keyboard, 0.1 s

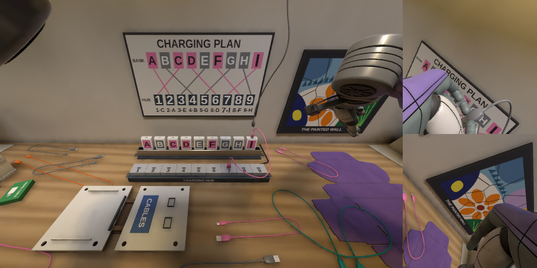R 386 189 326, 60 80 -8, 27 -11 96, 14, tips 15 27 124, 15 67 126, 6 44 74, -10 40 66. L 119 -91 358, 61 42 67, 74 0 -67, 4, tips 19 -33 107, 18 -59 107, 7 -45 63, -10 -43 56. Base. Head 0 33. Camera 441, 0 54 84, 100 0 0

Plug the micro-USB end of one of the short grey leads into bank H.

L> x4
